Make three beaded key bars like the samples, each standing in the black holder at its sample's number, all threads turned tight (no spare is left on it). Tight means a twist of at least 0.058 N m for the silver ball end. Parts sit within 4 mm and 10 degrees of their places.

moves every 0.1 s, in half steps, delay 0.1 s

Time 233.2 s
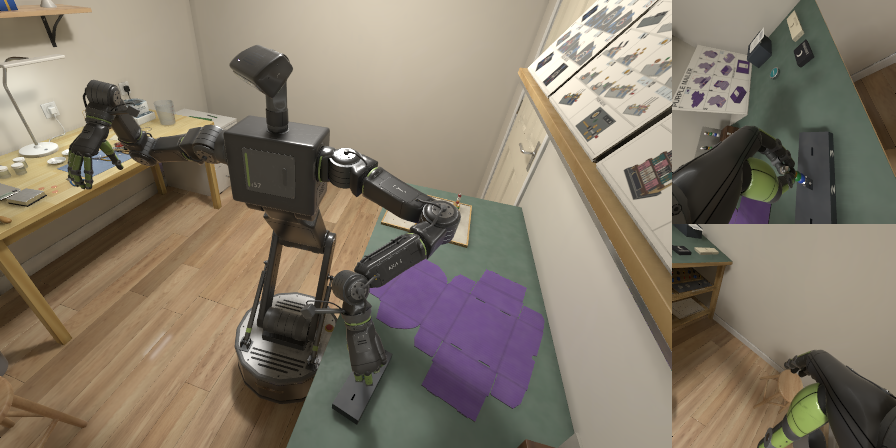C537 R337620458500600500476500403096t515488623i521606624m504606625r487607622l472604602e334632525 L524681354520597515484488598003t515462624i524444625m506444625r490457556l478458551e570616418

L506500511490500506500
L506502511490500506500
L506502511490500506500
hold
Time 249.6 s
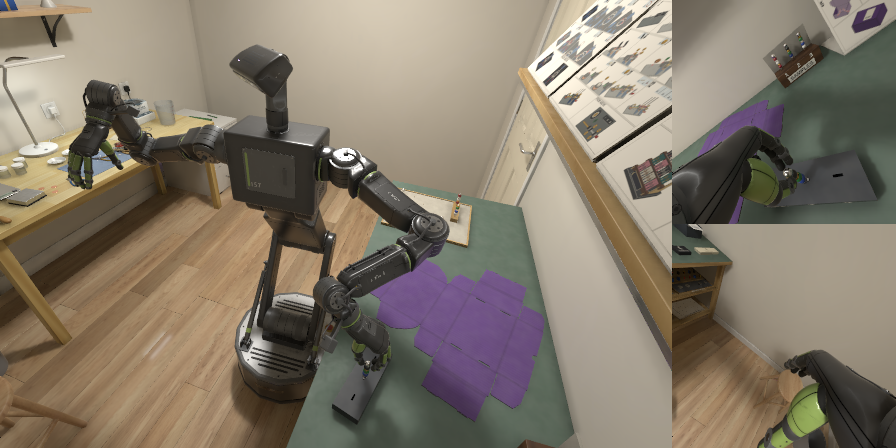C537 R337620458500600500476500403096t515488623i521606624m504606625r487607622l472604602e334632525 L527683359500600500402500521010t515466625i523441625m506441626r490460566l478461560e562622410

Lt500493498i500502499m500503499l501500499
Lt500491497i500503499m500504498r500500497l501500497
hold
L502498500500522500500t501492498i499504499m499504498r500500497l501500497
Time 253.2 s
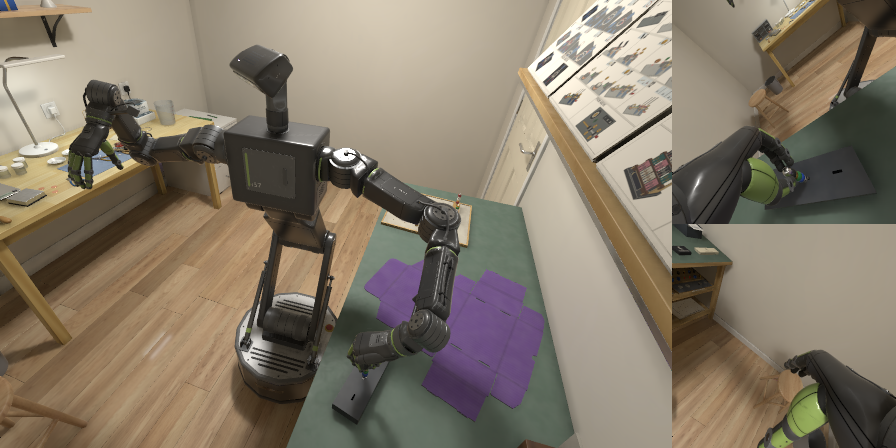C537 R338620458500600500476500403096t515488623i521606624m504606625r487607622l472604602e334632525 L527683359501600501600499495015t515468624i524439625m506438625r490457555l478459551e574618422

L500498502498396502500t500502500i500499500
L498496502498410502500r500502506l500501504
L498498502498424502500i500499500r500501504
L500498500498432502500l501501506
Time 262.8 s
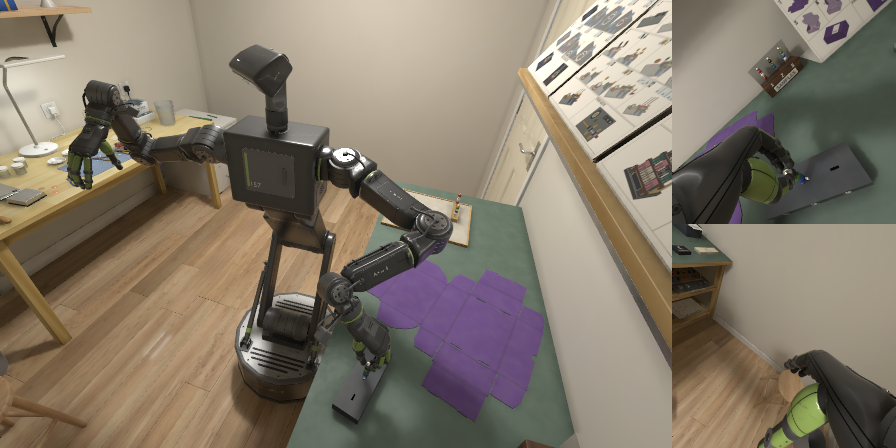C537 R337620458500600500476500403096t515488623i521606624m504606625r487607622l472604602e334632525 L527683358500600500417500556005t515463624i523443625m505443625r490460561l479460555e569621417

L502500502500616500500t501488496i499505498m500505498l500500498
L500500502500616500500t500490496m501504498r500499497l500499498
L500500502500610500500t500491497l500499498
L500500502500596500500m500504498
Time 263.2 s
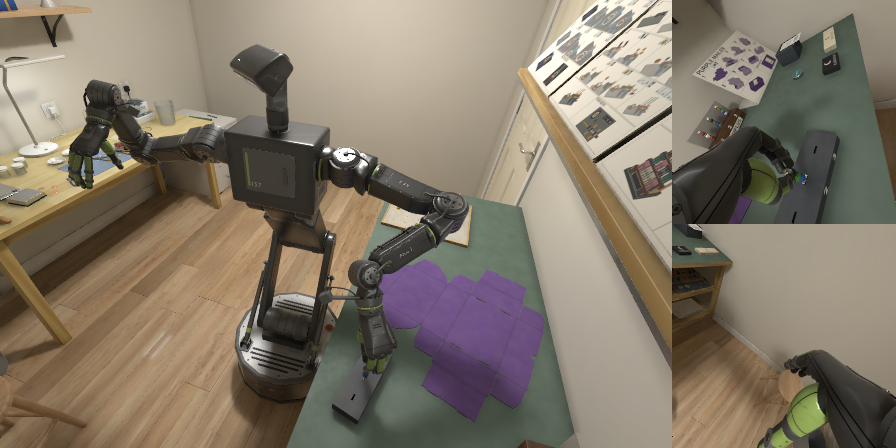C537 R337620459500600500476500403096t515488623i521606624m504606625r487607622l472604602e334632525 L527683359501600500495500600006t515464624i523443625m506442624r491459557l479459552e580616432

L500500500500584500500t500490497r499499499l500499499
L500500500502576502500t500489496l500499499
L502500498502570502500r499499499
L502500498500566502500t499488496m500505498r500499499
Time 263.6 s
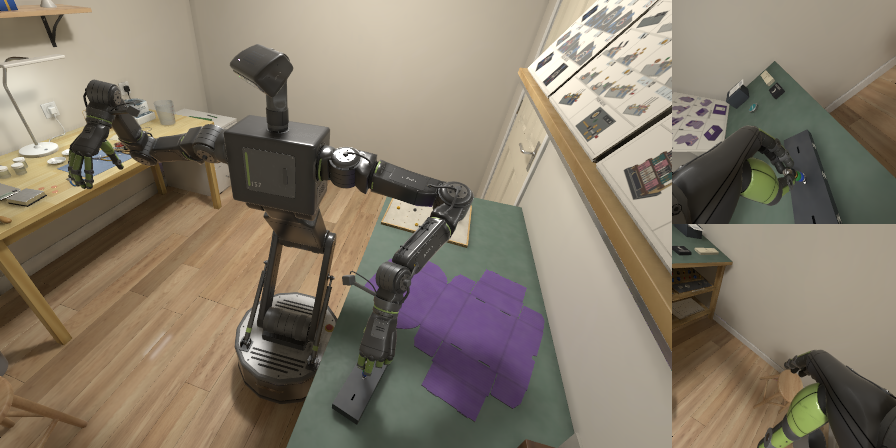C537 R337620459500600500476500403096t515488623i521606624m504606625r487607622l472604602e334632525 L527683359500600501542499591006t515464623i523443625m506442624r490458556l478458551e583614438

L502500500500564500500t499487496i499507498
L500500500500566500500m500506498
L500500500500570500500t500488496i499506498r500499500e489502475
L498500500500570500500t500490497i499505498m500505498
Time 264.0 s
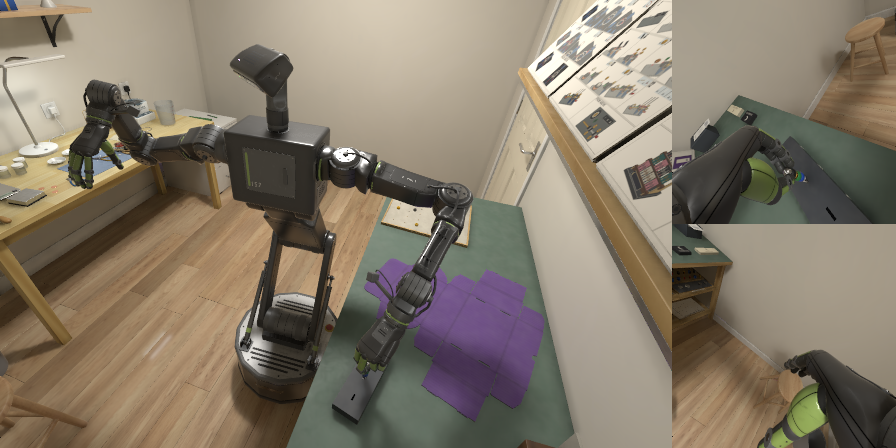C537 R337620459500600499476500403096t515488623i521606624m504606625r487607622l472604602e334632525 L527683359500600500583500555006t515463624i524443625m506442625r490457556l478458551e582614435

L500500500500578500500t499492497i499504499m500504498
L500500502500594500500t499493498i499503499m500503498
L500500500500608500500t499494498m500503499
L500500500502612500500e433518413
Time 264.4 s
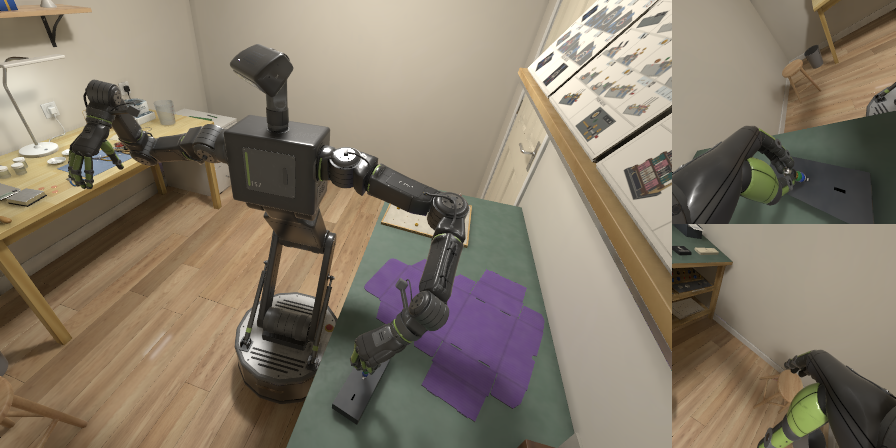C537 R338620459500600500476500403096t515488623i521606624m504606625r487607622l472604602e334632525 L527683359500600500600500499006t515464624i523443625m506442624r490457556l478458551e575618424

L500500502502616498500
L500500502500616498500i500503499
L502500502500598498500
L502498502500554498500
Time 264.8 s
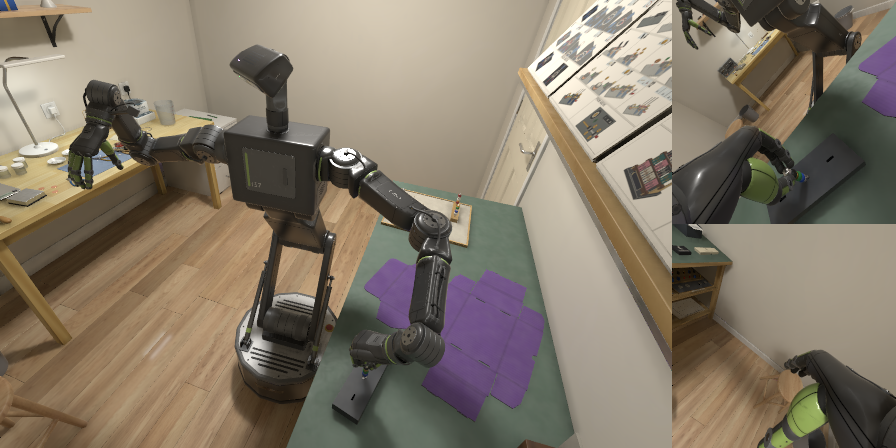C537 R337620458500600500476500403096t515488623i521606624m504606625r487607622l472604602e334632525 L527683359499600500565501424007t515464624i524443625m506443625r490457556l478458551e560621408

L502498502500518498500
Lt498494498i499502499m501502499
Lt498496498m501501499l500500501
Lr500501501
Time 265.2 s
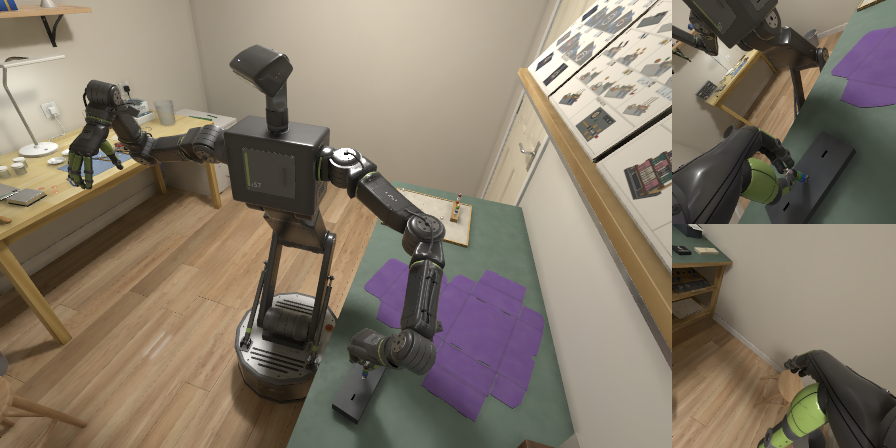C537 R337620458500600500476500403096t515488623i521606624m504606625r487607622l472604602e334632525 L527683359499600500563500423007t515464624i524442625m506442625r490457556l478458551e558621407

Lt498494498m500502499l501501501
L502498500500498498500t499493498i499503499l500501500
L502500500500462500500t500497500i500501500m500501500r500499500l500500499e525492518
L500500502498416500500t501501500i500499500m500499500r500499499l500499500
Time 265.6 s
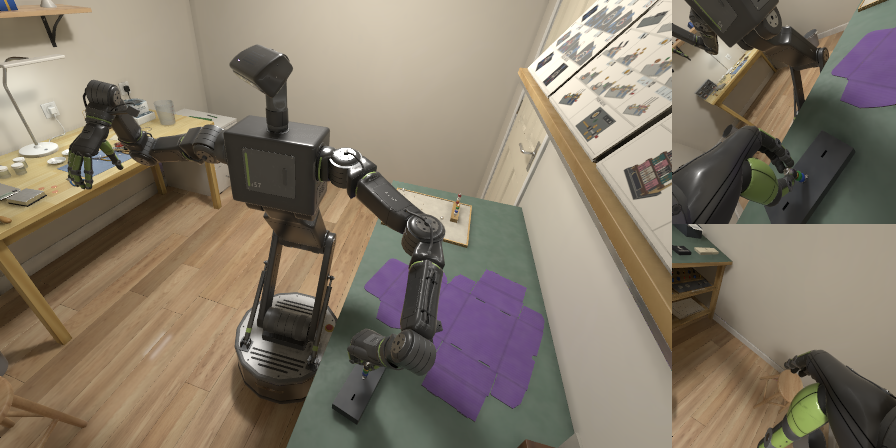C537 R337620458500600500476500403096t515488623i521606624m504606625r487607622l472604602e334632525 L527683358500600500577500436008t514465624i524442625m506442625r490457557l478459551e559620408

L503500505498388500500t501503500i500497500m500497500l500499500
L503500505500380502500t501503500
L502498502500382502500
L500496500498388502500i500498500m500498500r500501502l500500501
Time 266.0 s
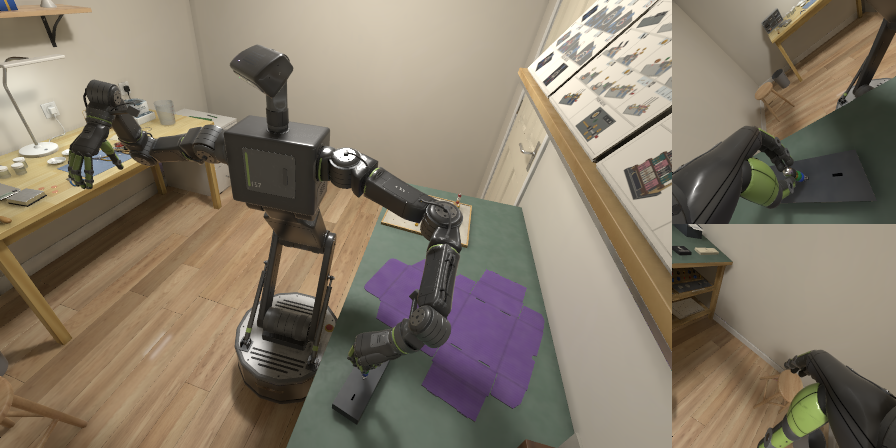C537 R338620458500600500476500403096t515488623i521606624m504606625r487607622l472604602e334632525 L527683359501600501600499504013t514468624i524439625m506439625r490457556l478458551e575618424

L498496502498400502500t500501500r500500504l501502505
L498498502498416502500t500501500r500501504l501502503
L500498502498426502500i500499500l501502505
L500498502498438502500t501501500m500499500r500503504
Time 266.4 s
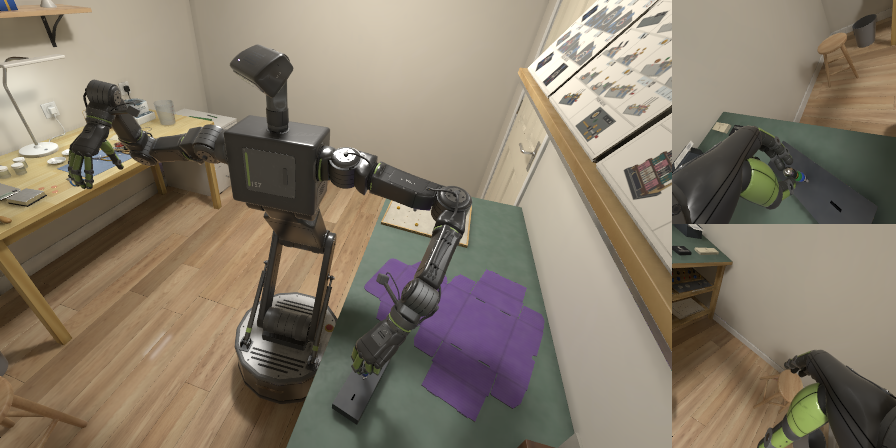C537 R337620459500600500476500403096t515488623i521606624m504606625r487607622l472604602e334632525 L527683359501600500577499564016t514468624i524437625m506438625r490458561l478460556e582615436

L498498502500464502500t501501501m500499501r500502504l500501504
L498498500500488502500l500500502
Lr500500502
Lr500500502
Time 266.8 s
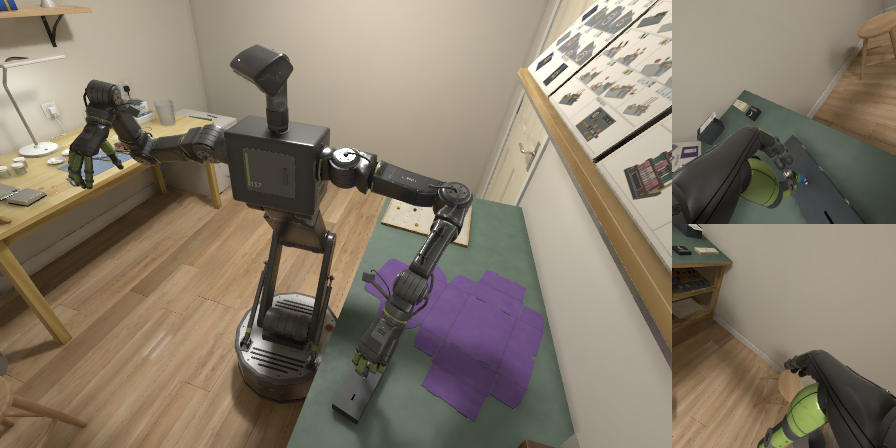C537 R337620458500600500476500403096t515488623i521606624m504606625r487607622l472604602e334632525 L527683359500600500566500575018t515470625i524437625m506437626r490460565l478461559e583614437

Lt500494500i500504500m500506500
hold
Lt500494499i500504500m500506499
Lt500499499m500502499
Lt501487496i499505499m499507497r500499498l501500499
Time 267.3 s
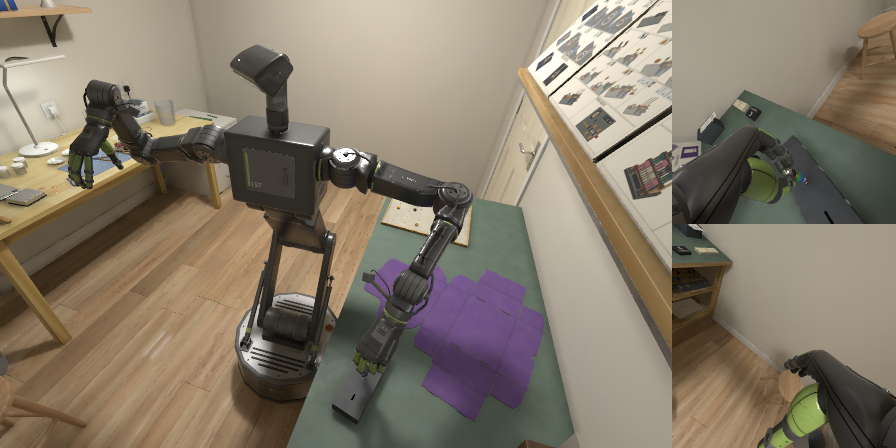C537 R337620458500600500476500403096t515488623i521606624m504606625r487607622l472604602e334632525 L527683359500600500566500575009t515465625i524441625m507441626r490460566l478461559e583614437

Lt502476490i498509496m499511494r500500497l501500497
Lt503472488i498512495m499514493
Lt502480492i498509496m500511495r500500497l501500497
L500498500500506500500t501482493r500500497
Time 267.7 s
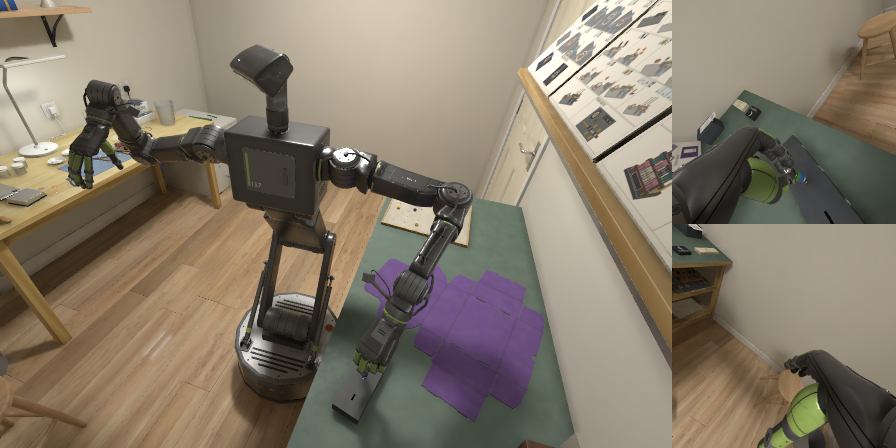C537 R338620458500600500476500403096t515488623i521606624m504606625r487607622l472604602e334632525 L527683359500600500566500575005t516462624i524442625m506442625r491460563l479461556e583614437

L502498502500530500500i498508497m499510495r500500497l500500498
L502498502500554498500t501482493r500500497l500500498e491500477
L500498500500570498500t501483494m499509496l500500498
L500496500500582500500m500508497r499499497l500499498
